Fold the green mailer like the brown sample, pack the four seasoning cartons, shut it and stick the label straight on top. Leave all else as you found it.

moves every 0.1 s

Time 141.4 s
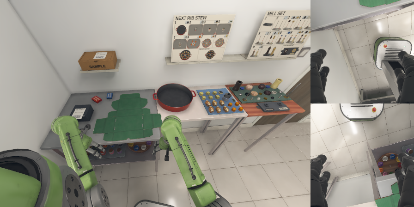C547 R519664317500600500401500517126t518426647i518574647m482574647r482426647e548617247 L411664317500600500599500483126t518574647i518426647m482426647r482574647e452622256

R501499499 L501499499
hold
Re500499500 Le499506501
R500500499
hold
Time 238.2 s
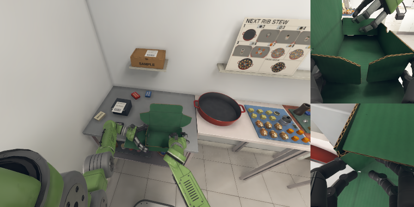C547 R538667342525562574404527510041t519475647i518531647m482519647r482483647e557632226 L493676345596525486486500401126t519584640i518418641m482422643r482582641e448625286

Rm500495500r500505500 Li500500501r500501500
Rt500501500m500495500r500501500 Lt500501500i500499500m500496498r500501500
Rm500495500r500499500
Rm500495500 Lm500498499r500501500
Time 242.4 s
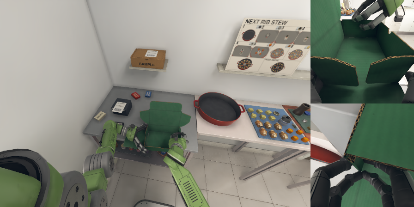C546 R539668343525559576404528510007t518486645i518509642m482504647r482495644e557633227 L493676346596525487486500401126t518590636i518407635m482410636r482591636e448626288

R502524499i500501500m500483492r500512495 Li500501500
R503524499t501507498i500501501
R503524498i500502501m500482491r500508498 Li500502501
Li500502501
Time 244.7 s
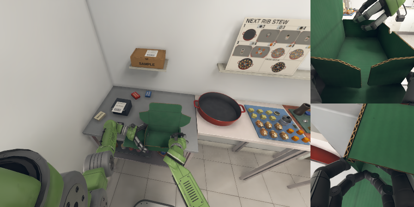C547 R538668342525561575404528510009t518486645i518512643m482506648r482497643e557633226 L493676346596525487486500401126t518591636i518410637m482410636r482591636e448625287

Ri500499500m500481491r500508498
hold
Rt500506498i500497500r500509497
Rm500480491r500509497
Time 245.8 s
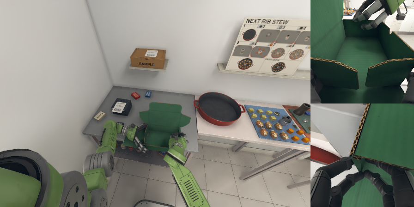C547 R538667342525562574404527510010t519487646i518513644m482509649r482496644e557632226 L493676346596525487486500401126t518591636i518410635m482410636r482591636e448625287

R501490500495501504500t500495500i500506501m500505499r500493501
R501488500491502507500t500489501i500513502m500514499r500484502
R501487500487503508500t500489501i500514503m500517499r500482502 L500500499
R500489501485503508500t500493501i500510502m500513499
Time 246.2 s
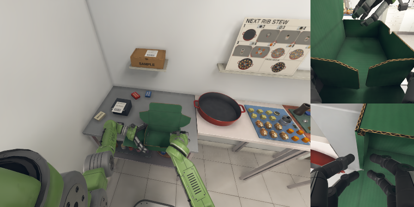C547 R539663342522572566403520510031t519477646i518524645m482520648r482483646e554630231 L493676346596525487486500401126t518591636i518409636m482410636r482591636e448625287

R499492501483503508500i500504501r500492501
R500494500482503508500i500499500m500502499
R500493500482502508500i500498500e492488532
R499494499483502507500r500499500e493487533
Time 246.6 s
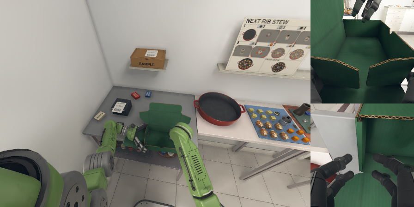C547 R538661342515588545401512509036t519475647i518527646m482526647r482475647e551625242 L493677346596525487486500401126t518591636i518410636m482410636r482591636e448625287

R498495499483502507500r500499500e494486534
R496497499482502507500e495482533 Le500499502
R494499499482501507500
R492500498482501506500
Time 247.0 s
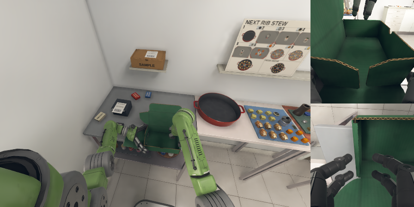C547 R536661341507597522401505510035t519475647i518526646m482526646r482474647e548620255 L493678346596525486486500401126t518591636i518410636m482410636r482591636e448626287

R492501498483501506500
R493501498486501505500
R495501498490500503500
R498500498495500502500
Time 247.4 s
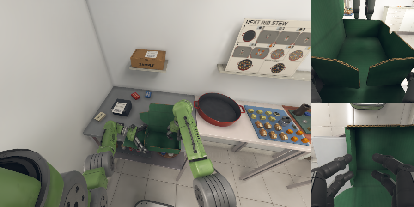C547 R533662340501600501401500510035t519475647i518526646m482526646r482474647e547613264 L493678346596525487486500401126t518591636i518410636m482410636r482591636e448626287

hold
R501499498
hold
hold
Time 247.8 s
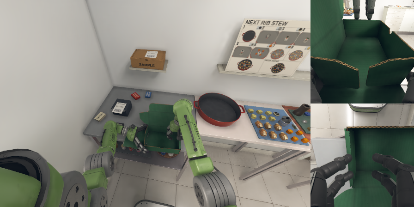C547 R533662340500600500401500510035t519475647i518526646m482526646r482474647e547613265 L493678346596525487486500401126t518591636i518410636m482410636r482591636e448626287

hold
L500499498
L500498497
L500498496
hold
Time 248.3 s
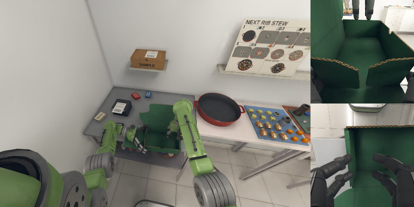C547 R533662340500600500401500510035t519475647i518526646m482526646r482474647e547613265 L493678345596525487486500401126t518591636i518410636m482410636r482591636e448626286

hold
hold
R493503499500501500500 L500500500
R486507499500503500500 L500500502
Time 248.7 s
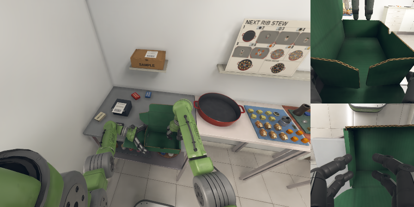C547 R532662340500600500401500511035t519475647i518526646m482526646r482474647e547613265 L493678345596525487486500401126t518591636i518410636m482410636r482591636e448627286

R481518500500504500500 L501499504501501500500
R480529500500503500500 L500498505501501501500
R486536500500502500500 L497499504500501502500
R493536499 L492499503500500504500
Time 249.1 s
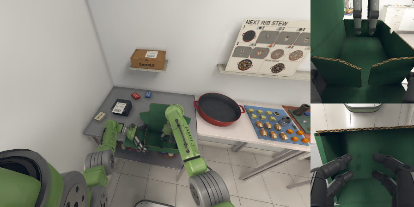C547 R525673340500600499401500515035t519475647i518526646m482526646r482474647e545616266 L492678347595526486485500401126t518591636i518410636m482410636r482591636e447626289

R498528499 L486498501501500506500
R500520498 L481497499502500508500
R501514499 L480495497502500510500
R501511499 L482495495502500510500
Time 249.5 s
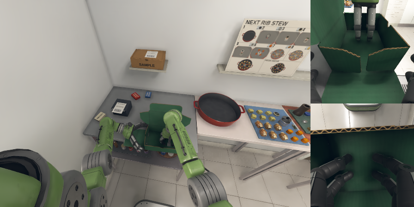C547 R524682341500600500401500515035t519475647i518526646m482526646r482474646e544620266 L485677347592537486485500401126t518591636i518410636m482410636r482591636e446624287

R501513497 L486495494501500509500
R501515497i500500501 L492497496501500506500
L497498499500501503500
Rm500501501
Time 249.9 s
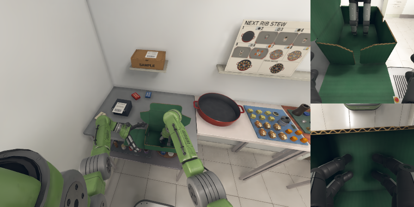C546 R524682343500600501401500515035t519474646i518525646m482525646r482474646e544620269 L481676347588545487485500401126t518591636i518410636m482410636r482591636e446624285

hold
L501500501500500500500
R502515497i500501502
Rr500501501
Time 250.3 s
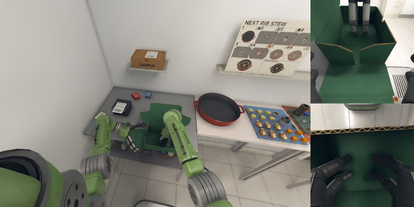C546 R524682342500600501401500515035t519474646i518525646m482525646r482474646e544620268 L481676346588545487485500401126t518591636i518410636m482410636r482591636e446624285

Rt499500501m500502502
hold
L501501502
Rr500501501 L501502503
Ri500502501
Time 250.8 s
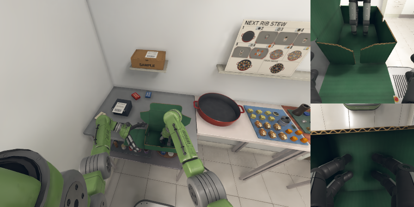C546 R524682343500600501401500515035t519474647i518525646m482525647r482474647e544620268 L481676347588545487485500401126t518591636i518410636m482410636r482591636e446624286

Rt499501500i500502502m500503501
hold
Ri500503502
L501500501500500501500t500495503i500506504m500504503r500494504
Rm500504501 L500498499500500502500t500489507i500511507m500510507r500489507
L499495496500499504500t500488508i500514508m500513508r500486508
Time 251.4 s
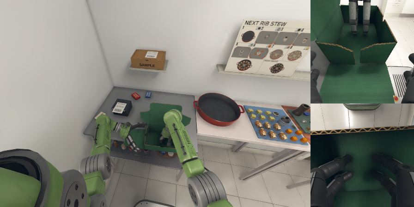C546 R524682343500600501401500515035t518474647i518525646m482525647r482474646e544620268 L481676346588546487485500401126t518586639i518414639m482413638r482586639e446623285

Rr500502501 L498491492501499506500t500490507i500512508m500513508r500488508
L498488490503500508500t500491505i500511505m500512505r500489505
Rt500500501i500504502 L498485493507503508500t500492503i500511503m500511503r500489503
Rm500504501 L499483497510507508500t500492501i500513501m500510501r500488501
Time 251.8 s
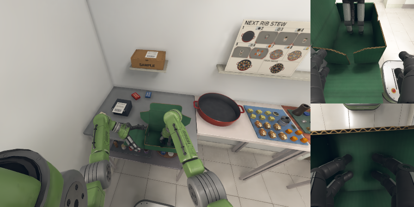C546 R524682343500600501401500515035t518474647i518525646m482525647r482474647e544620268 L479671343582556489485504401126t518573647i518429647m482428646r482572647e449622278

Rm500504501 L500482500512510508500t500494500i500511500m500512501r500488500
Rm500504501r500501501 L501482501512511508500t500495499i500510499m500512500r500489499
L501481502513511508500t500494500i500510500m500512500r500489500
L501482502513512508500t500491500i500511500m500511500r500489500
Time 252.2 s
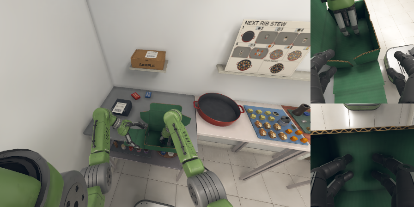C546 R524682343500600501401500515035t518475647i518526647m482526647r482474647e544620268 L479664342574567489469519407107t518565646i518443647m482443647r482557647e451620275

L501485503512514507500t500490500i500511500m500512500r500488500
L502490503510515507500t500490500i500511500m500512500r500488500
L503493505509516507500t500491500i500511500m500512500r500488500
Rt501499500r500500501 L504496505509516507500t500491500i500511500m500512500r500488500
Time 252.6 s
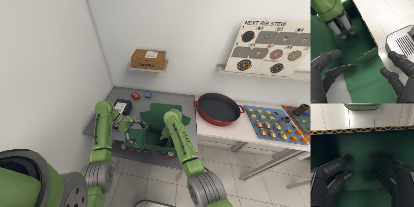C546 R524682343500600501401500515035t518475647i518526647m482526647r482475647e544620269 L479659343563576486449528419081t518553647i518456647m482456647r482543647e452617276

Rt501498500 L505497505508517507500t500491500i500505500m500505500r500495500
L505497504508517508500t500491500i500505500m500505500r500495500
L504497504508517508500t500490500i500504500m500503500
L504497505509517508500t500490500
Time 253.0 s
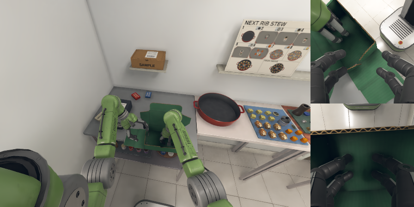C546 R524682343500600501401500515035t519474646i518525646m482526647r482474647e544620268 L480658344551584482428531438063t518542647i518463647m482463647r482536647e454616280

L504497505508517507500t500496500i500508499m500509499r500492499
Ri500504502m500505501 L505497504508516507500i500501500m500501500r500499500
L505497504508516508500t500499500r500501500
Rt500498501 L505497503509517508500t500498500
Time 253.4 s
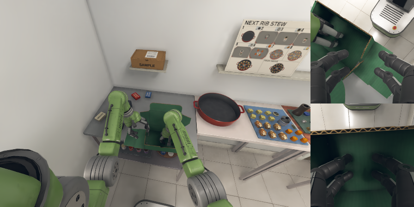C546 R524682343500600501401500515035t519474646i518525646m482526647r482474647e544620268 L481656345537591482413528460054t518537647i518466647m482467647r482533647e457615281

L504497504509517507500
Ri500505502 L504499505509517506500
L504499505510516506500
L504499505510516506500
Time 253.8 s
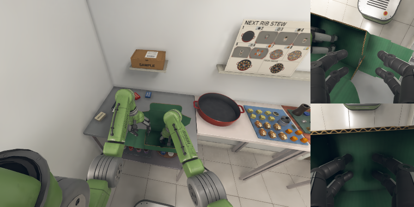C546 R524682343500600501401500515035t519475647i518526646m482526647r482474647e544620268 L482655347524596488404523487054t518535647i518465647m482466647r482535647e460617281

Rt499498501 L504499505510516506500
L504500505509515506500
Rm500503501 L503500504507512504500
L502500503505508503500
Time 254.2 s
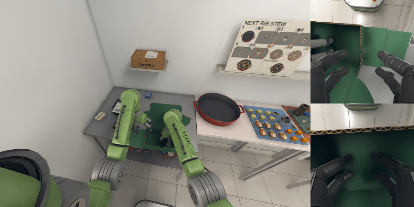C546 R524682343500600501401500515035t518475647i518526646m482527647r482474647e544620268 L483655348515599496402515509054t518535647i518465647m482466647r482535647e462621280

L501500503
Rt499497500m500503500
Rr500500501
Ri500505502
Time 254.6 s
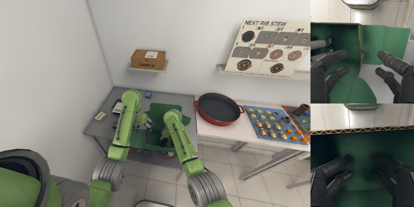C546 R524682343500600501401500515035t518474646i518525646m482527646r482474646e544620268 L484655348514599498402514513054t518535647i518465647m482466647r482535647e462622280

Rr500500501 L499502502500500499500
Rt500498501m500501501 L492506503499500497500
L483512506499500494500e491504500
Ri500506502 L471519509498500490500e485504501
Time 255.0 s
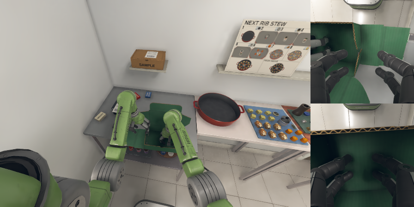C546 R524682343500600501401500515035t518474646i518525646m482528647r482474646e544620268 L479658350520598497403520513054t518535647i518465647m482466647r482535647e460623280

Rm500500501 L465525511498500488500e483504502
Rt501498501 L467531511499500489500e484507502
Rm500499501 L477534510499500492500
L493535506500500496500
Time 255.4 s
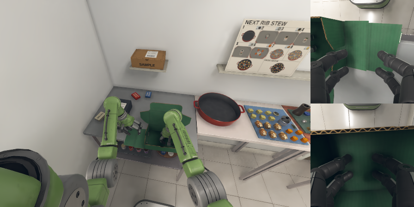C546 R524681343500600501401500515035t518474647i518525646m482527647r482474647e545620268 L468670353534594495407534512054t518535647i518465647m482466647r482535647e454625281

L509530503
Ri500507503 L522521499
Rm500499501 L529511497
Rm500498501r500501501 L531505496500500500500
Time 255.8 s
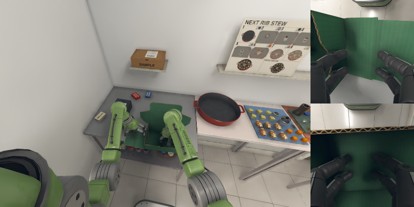C546 R524681343500600501401499515035t518474647i518525647m482527647r482474647e544620268 L476677352534594496407534513054t518535647i518465647m482466647r482535647e456629280

L531503497
Rm500498500 L529501502
Ri500508502 L527501506m500499500
L523500510
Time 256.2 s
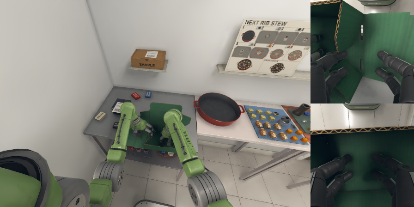C546 R524681343499600501401499515035t518474647i518525647m482527647r482474647e544620268 L487678353534594495407534513054t518535647i518465647m482466647r482535647e459629280

L518501511
Rm500497500 L513500511
Ri500508502 L506500507
L499498501
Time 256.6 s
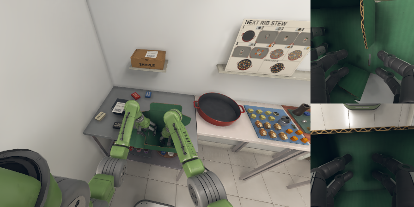C546 R524681343500600501401499515035t518474647i518525647m482527647r482474647e544620268 L491677356534594495407534513054t518535647i518465647m482466647r482535647e461628284

Ri500509502 L492495496m500498500
L484490491
Rm500496499 L477485490
L471478491
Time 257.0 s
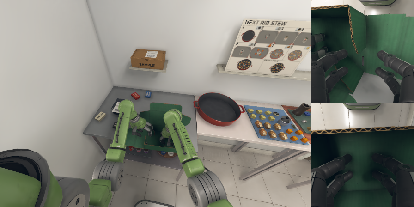C546 R524681343500600501401500515035t518474647i518526646m482526647r482474647e544620268 L484672352534594496407534513054t518535647i518465647m482464647r482535647e459628280

L470474494e491491495
Rm500499500r500501501 L476478496m500501500e493493499
Rm500502501 L484486498
L493493500
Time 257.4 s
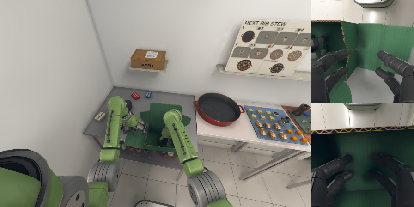C546 R524682343500600501401500515035t518475647i518526646m482524646r482474646e544620268 L475664350534594496407535513054t518535647i518465647m482465647r482535647e456625279

L498498501
hold
Rm500503501
hold
Rr500500501 L498501497498500499500
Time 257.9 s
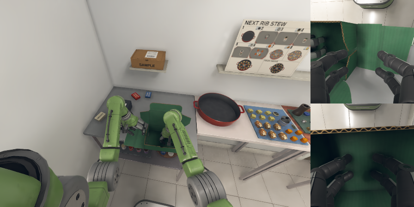C546 R524682343500600501401500515035t518475647i518526646m482524646r482475647e544620268 L475664350534594496407534513054t518535647i518465647m482465647r482535647e456625279

Rm500504501 L493501491496500498500
L486501480491499496500
L478501470487499494500
Rt500497501m500505501 L474503464485499493500
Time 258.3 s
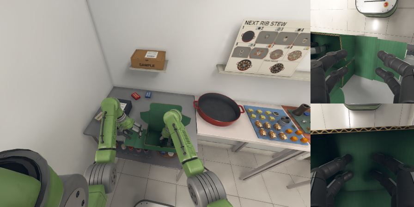C546 R524682343500600501401500515035t518475647i518526646m482524646r482475646e544620268 L470664342539591486409541508054t518535647i518465647m482465647r482535647e453621276

L474506463485499493500
Ri500508503 L477516470488499495500
Rm500505501e501506497 L482528480492500497500e495493497
L488537491e496503501
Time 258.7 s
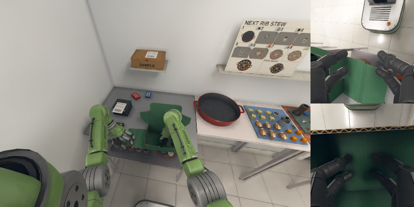C546 R524682343500600501401500515035t518475647i518526646m482525646r482474647e544620269 L460670329547584472413549499054t518535647i518465647m482465647r482535647e451616272

Re501507497 L494540499e498513502
Rt500496501r500499501 L499534508504500500500
L502521516510500499500
L504506520513500498500
